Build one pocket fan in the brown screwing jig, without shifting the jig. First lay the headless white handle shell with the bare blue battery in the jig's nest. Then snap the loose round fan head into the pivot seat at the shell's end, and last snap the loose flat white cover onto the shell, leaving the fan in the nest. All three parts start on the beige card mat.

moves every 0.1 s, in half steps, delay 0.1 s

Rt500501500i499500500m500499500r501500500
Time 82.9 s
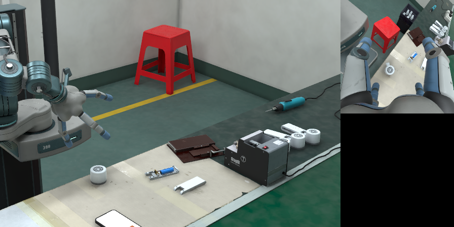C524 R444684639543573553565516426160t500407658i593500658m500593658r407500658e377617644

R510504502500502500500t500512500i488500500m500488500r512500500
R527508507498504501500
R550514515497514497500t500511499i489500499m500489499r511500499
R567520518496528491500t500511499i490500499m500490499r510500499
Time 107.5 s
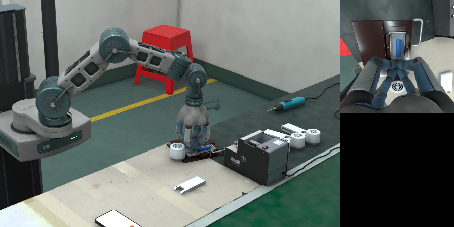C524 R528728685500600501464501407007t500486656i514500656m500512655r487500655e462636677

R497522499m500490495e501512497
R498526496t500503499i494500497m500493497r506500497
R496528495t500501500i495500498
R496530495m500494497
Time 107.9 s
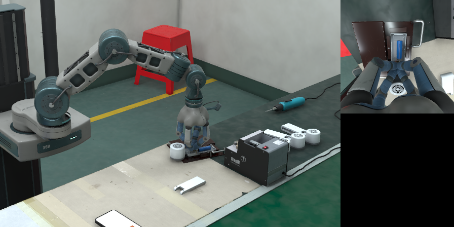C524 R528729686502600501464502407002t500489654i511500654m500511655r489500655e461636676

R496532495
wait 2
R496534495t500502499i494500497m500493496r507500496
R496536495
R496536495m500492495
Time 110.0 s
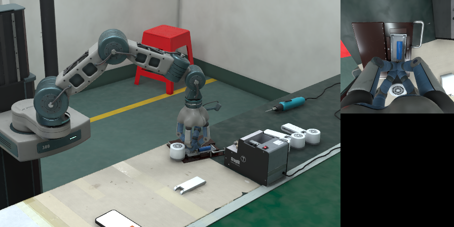C524 R528729686503600502464503407000t500491653i509500652m500510654r490500654e461637676

hold
R495544494
R495546494
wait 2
R493546494
R490548493
hold
R488550492
hold
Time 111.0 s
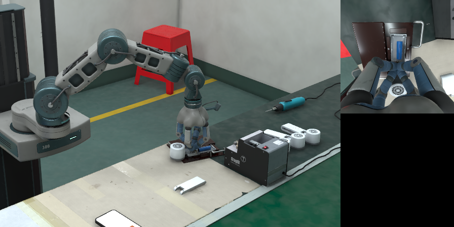C524 R528729686504600502464503407000t500491653i509500652m500510654r490500654e461636676

hold
R493544494t500510495i481500489m500479486r520500487
R496538495t500514492i476500484m500474481r525500482
R496530495m500473481r526500482
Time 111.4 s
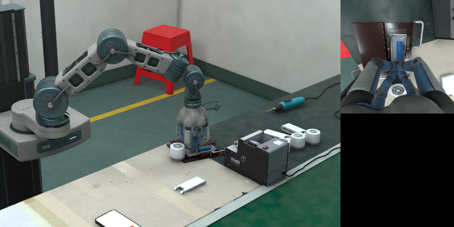C524 R528729686504600502464503407000t500491652i509500652m500510654r490500654e461636676

R497524497i475500484
R498516496
R499508498t500515492
R499500498t500495505i505500505m500501503r498500504
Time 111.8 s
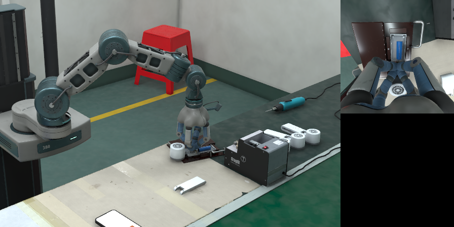C524 R529729686502600501464502407000t500490653i509500653m500509654r491500654e462637676

R499494498t500496505i504500505
R500488500t500498503i502500503m500499502r500500502
R500488500t500496501i504500501m500504500r496500500
R497490497t500497500
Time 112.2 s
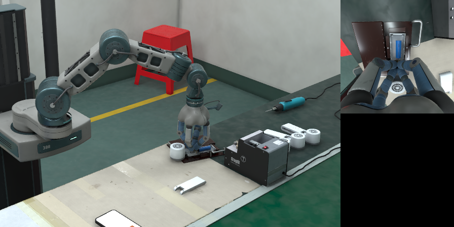C524 R528727686500600501464501407006t500487657i513500657m500512658r488500658e461636677

R494496496
R495500498
hold
hold
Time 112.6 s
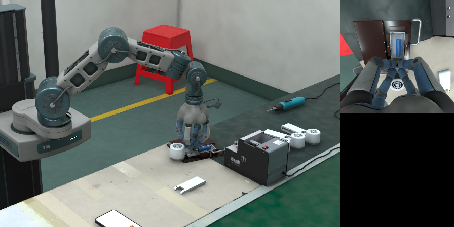C524 R528726685500600501464501407013t500484657i516500657m500516657r484500657e460635676

R497504499
R497506499
R497510499
R498516501
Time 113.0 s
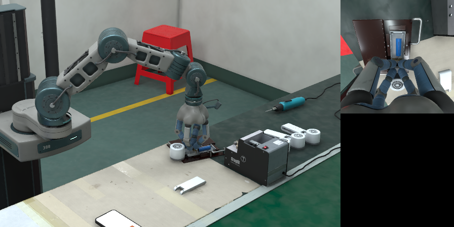C524 R527727685500600501464501407013t500484657i516500657m500516657r484500657e461635676

R498520501
R496526500
R496532500r499500501
R496540500m500502501
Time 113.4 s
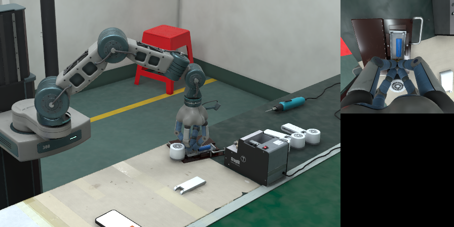C524 R527728685501600501464501407011t500485657i515500657m500514656r485500656e461635676

R495544498i501500501
R495548498r498500501
R495550498t500502499i496500498m500497499r502500499
R495552498t500505498i491500496m500492497r507500497
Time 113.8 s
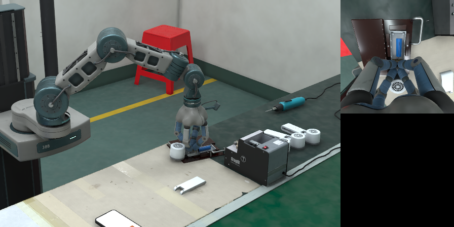C524 R527728685503600501464502407009t500485656i514500656m500513655r487500655e460635676

R492552497t500508496i487500493m500488494r511500494
Rt500508497i486500493m500486492r514500492
R490546491t500509496i484500491m500483490r516500490
Rt500510495i483500490m500482488r518500489
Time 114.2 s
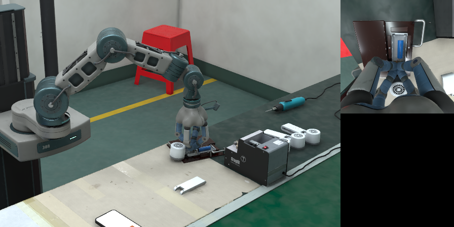C524 R528729686504600502464503407001t500490653i509500652m500510654r490500654e460635676

R489544490i482500490m500481488
R491536489t500510495i481500489m500481487r519500488
R491526491t500511495m500480487r520500487
R494516492
R496504495
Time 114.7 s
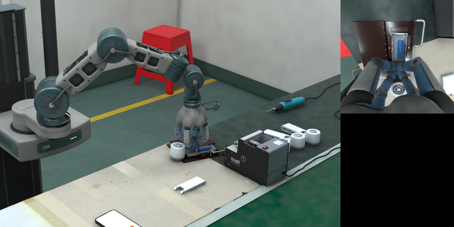C524 R527729686502600502464502407001t500490653i509500653m500510654r490500654e460635676

R498496496r519500488
R502486499t500492504i507500504m500506503r493500503
R501470502t500499501i498500500m500497499r503500499
R500458500t500502499i494500497m500493496r507500497
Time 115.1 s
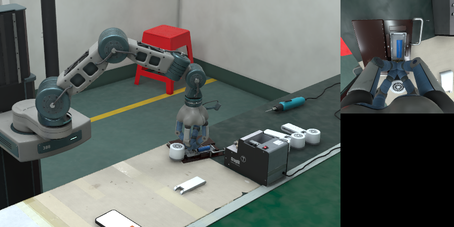C524 R527727685500600501464501407006t500487655i511500655m500512655r488500655e461635676

R499442492499500494500t500495500i503500499m500502499r498500499
R498430481498498486500t500482502i523500503m500523503r477500503
R494436463497494460500t500469503i534500503m500534503r466500503
R493452444496490436500t500474502i533500502m500533502r466500502
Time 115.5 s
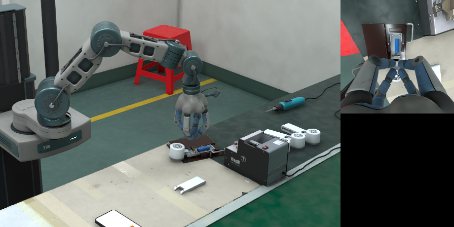C524 R528713682515599500466505406039t500471657i528500657m500528657r472500657e449627673

R489468426495488425500t500480500
R490482419493488424500e374474449
R491492407490488434500i504500500
R490498395489488450500r499500500
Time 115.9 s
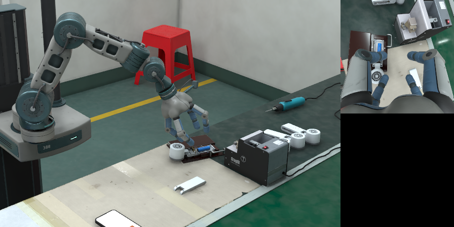C524 R527708665562579498480514403079t500451657i549500657m500549658r451500657e424620663

R497508390489486490500
R500518393491486528500
R505530408494488555500
R506542430496488570500
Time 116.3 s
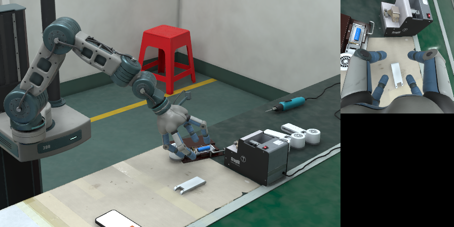C524 R527711643552585499489506401080t500451657i549500657m500549657r451500657e429624654

R507552451498490573500
R506556469498492569500
R503556483499494551500
R503552492499494533500
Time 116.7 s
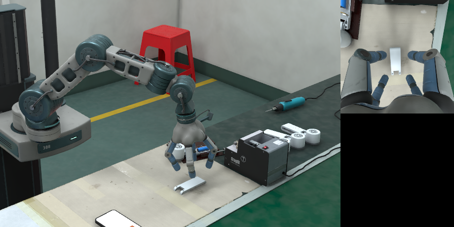C524 R527722635508600500495501400080t500451657i549500657m500549657r451500657e454637652

R500540496499498518500
R500528500
R501514502498500501500
R501506502
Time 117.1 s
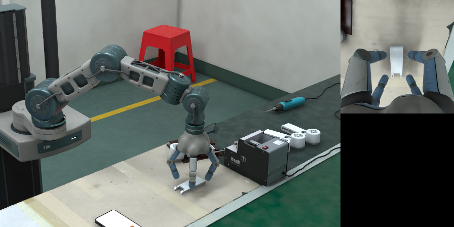C524 R526728634500600500496500400080t500451657i549500657m500549657r451500657e460642652

hold
hold
hold
R498512501t500505500i495500500m500495500r505500500
R496522502
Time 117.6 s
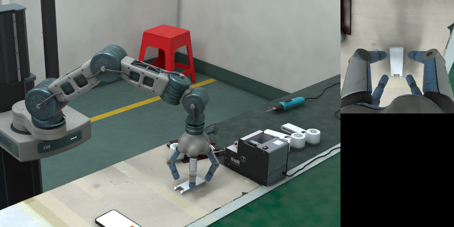C524 R527729635500600500496500400079t500451657i549500657m500549657r451500657e460642653

R496522502i495500500m500495500
R498514501t500501500
R500508500t500505499i492500498m500492498r508500498
Rt500502499i496500499m500496499r503500499
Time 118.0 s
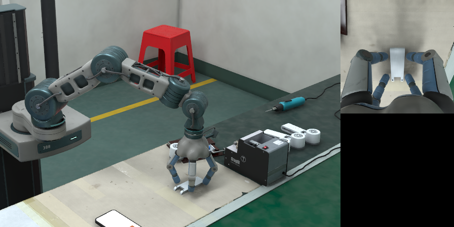C524 R526733635500600500496500400070t500455657i544500658m500544658r455500657e460643653

Rt500507499i490500498m500490498r510500498
Rt500500501i499500500m500499500r501500500
Rt500504500i493500499m500493499r507500499
Rt500503501i498500502m500498502r501500502
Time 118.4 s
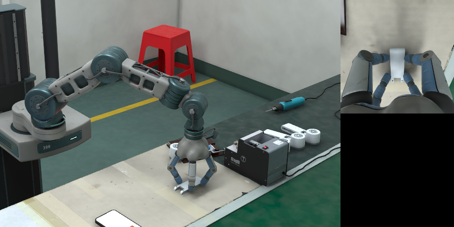C524 R526733635500600500496500400058t500460657i537500656m500537656r463500656e461643653

hold
Rt500504500i498500501m500498501r501500501
Rt500505500i501500500m500496500r504500500
Rm500495500r505500500
Rt500505500m500495500
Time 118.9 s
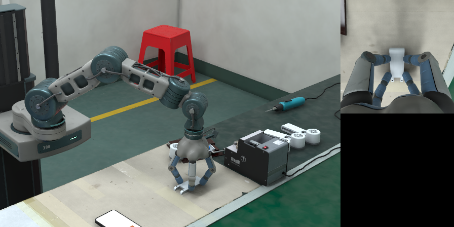C524 R526733635500600500496500400049t500466658i535500657m500534658r465500657e460643653

Rt500505500m500494500r505500500
Rt500505500m500493499r506500500
Rt500506500m500492499
Rt500506499r507500499
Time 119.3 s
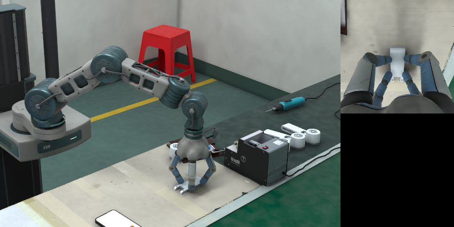C524 R526732635500600500496500400044t500469658i536500657m500532659r467500658e460643653

Rt500507499m500491499r508500499
Rt500502499
Rt500504499i496500499m500492497r506500498
Rt500508496i489500496m500485493r513500494
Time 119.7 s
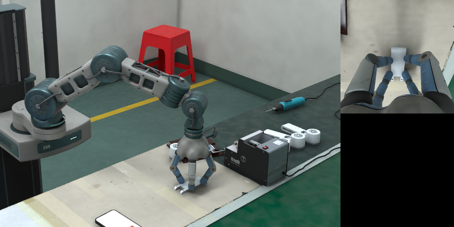C524 R526732635500600499496499400040t500472658i535500657m500532659r470500659e460643653

Rt500512495i482500494m500478490r520500491
Rt500513494i481500493m500477489r521500490
Rm500477490
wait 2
R500486500
R501464502
R502434510
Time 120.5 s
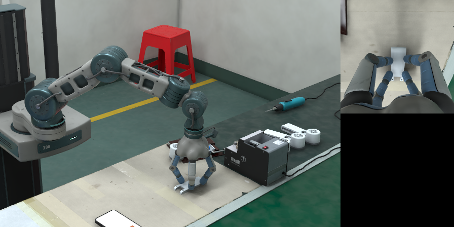C524 R526730635500600500496500400040t500472657i535500657m500532659r470500658e460641653

R502418525500502500500e485474515
R509420559497510499500e487472534
R514434590495518498500
R519458616495520498500
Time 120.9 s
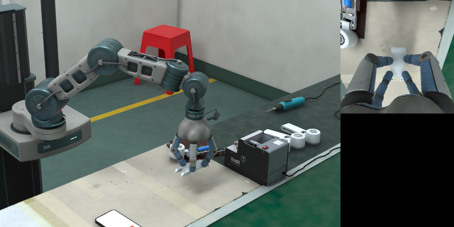C524 R527715643501600499491499400040t500472657i535500657m500532659r470500658e457635660

R519480625495522498500
R520496627492522497500
R520504627492520497500
R517512617494518496500
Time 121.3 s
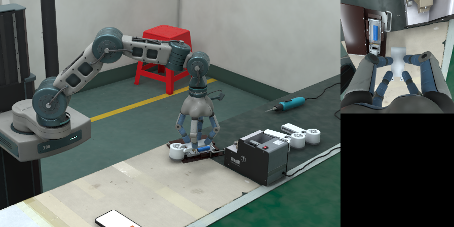C524 R531711670503600493475494403040t500472657i535500657m500532659r470500658e459633675

R514524599497514497500
R510540568497508499500
R506550539499502498500
R502546514
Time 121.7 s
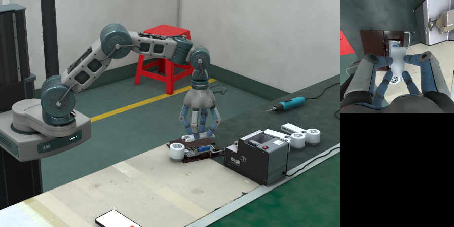C524 R534717688503599490467492406040t500472657i535500657m500532659r470500658e463635684

R499534503
R500522500
R500510500
R500504500
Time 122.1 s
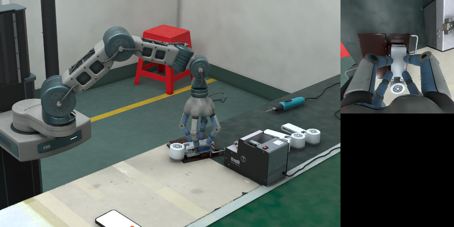C524 R534724689504599490467492406040t500472657i535500657m500532659r470500658e464637684

hold
hold
hold
R502502499
R504504498500502500500
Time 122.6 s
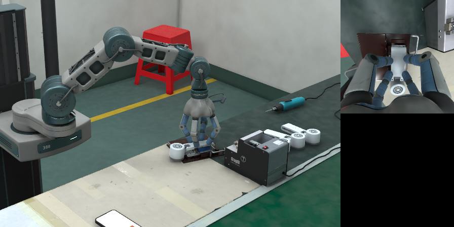C524 R534724689504599491467493406040t500472657i535500657m500532659r470500658e464637684

R504504498
R502504499
R500506500
R500508500
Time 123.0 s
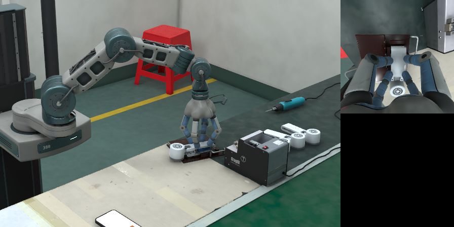C524 R535725689504599491466493406040t500472657i535500657m500532659r470500658e465638684

R500506500
R500506500
hold
R499502498500498500500
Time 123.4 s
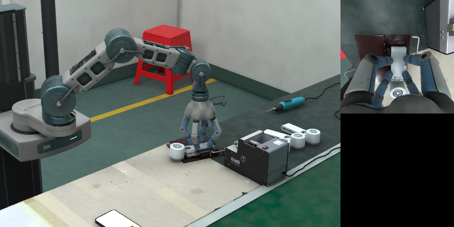C524 R535727689504599491466492406040t500472657i535500657m500532659r470500658e465638684

hold
hold
R502500499504498500500
R501502497508498503500
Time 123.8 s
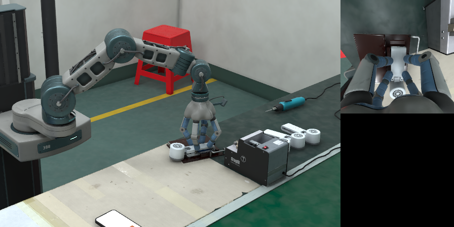C524 R535727689504600492468493406040t500472657i535500657m500532659r470500658e465638684

R502502495511500506500e505512478
R501502497511500506500
R500500496508502503500
R499500498505502502500
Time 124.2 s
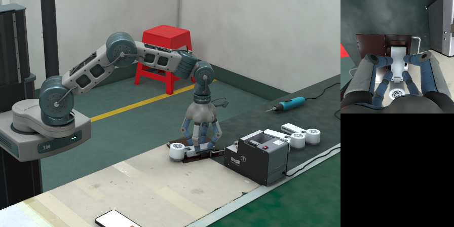C524 R535727688501600498467499406040t500472657i535500657m500532659r470500658e466640680

R499500498504500500500
hold
hold
hold
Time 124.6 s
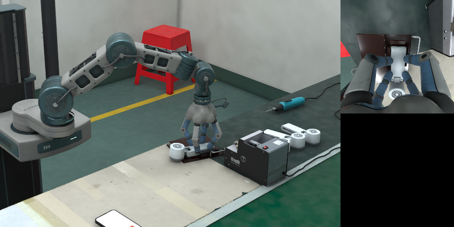C524 R535727688501600500467501406040t500472657i535500657m500532659r470500658e466640679

R500504500
R500506500
R500510500
R500512500
R500512500501500502500
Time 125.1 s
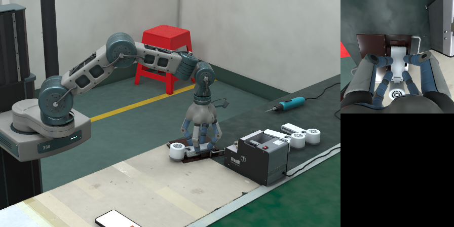C524 R535727688501600500467500406040t500472657i535500657m500532658r470500658e467640679

hold
R500508500
R500502500
R500496500
R500494500
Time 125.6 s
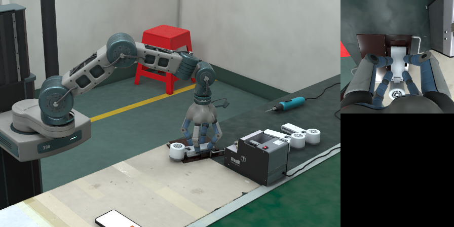C524 R535727688500600500467500405040t500472657i535500657m500532658r470500658e467640679

hold
hold
hold
R503498501500498500500
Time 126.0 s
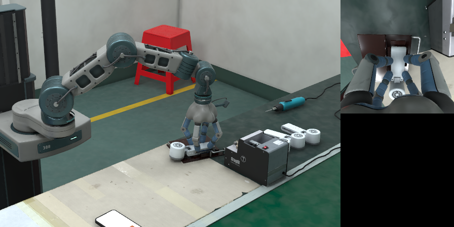C524 R535727688500600500467500406040t500472657i535500657m500532658r470500658e467640679

R503500503500496500500
hold
R501502502r521500491
R500500500t500507497i487500496m500484494r514500494
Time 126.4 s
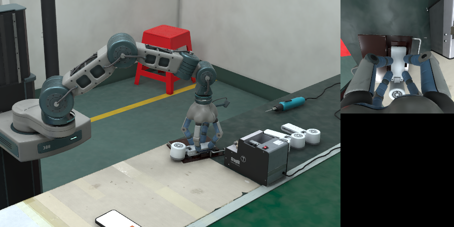C524 R536727689500600500469500405040t500472657i535500657m500532658r470500658e467640679

Rt500496499i497500499m500498497r501500498
Rt500488500i504500500m500508499r491500499
Rt500486501i506500501m500510499r489500500
Rt500490501i507500501r489500500
Rt500497500i504500500m500504500r495500500
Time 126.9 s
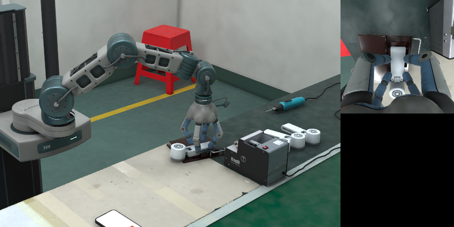C524 R536727689500600500469500405059t500461657i538500657m500538657r462500657e467640679

Ri501500500r499500500
R500498500
R500482500
R500460500t500493500i506500500m500506500r494500500
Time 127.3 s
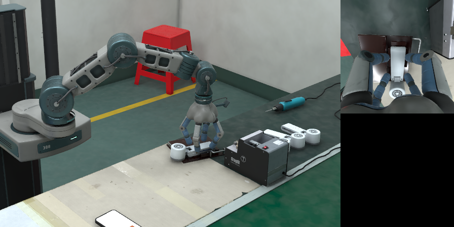C524 R536726689500600500469500405062t500460657i541500657m500541657r459500657e467640679

R497434499500500496500t500491500i509500500m500509500r491500500
R493416499501500488500r492500500
R480410496506500464500
R466414493510500439500
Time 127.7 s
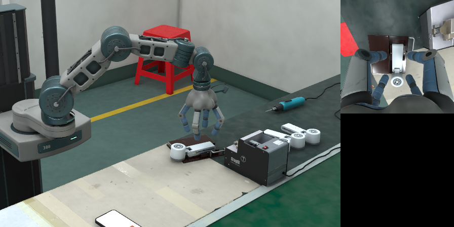C524 R535710689512599502469506405079t500451657i549500658m500549657r451500657e456631677

R448422491510500430500
R439436492512500433500
R442454493511500442500
R445466490509500452500
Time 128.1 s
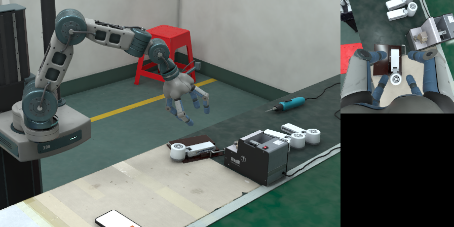C524 R525695687557582509477527406080t500451657i549500658m500550657r450500657e421617667

R457480493505500467500
R472488497503500483500
R488496499501500493500
hold
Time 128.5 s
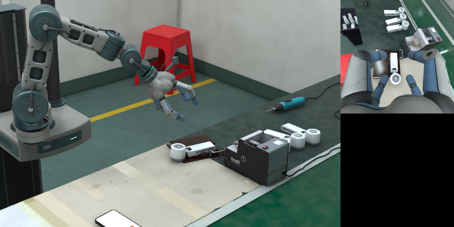C524 R519692686570571511482532407080t500451657i549500658m500550657r451500657e410615665

R500500500
hold
hold
hold
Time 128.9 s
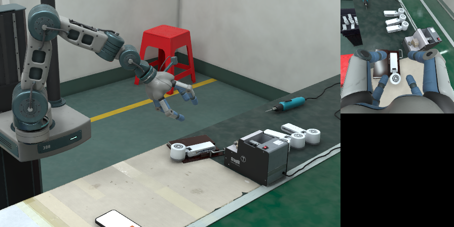C524 R518692686570571511482532407080t500451657i549500658m500550657r451500657e409615665

hold
hold
hold
hold
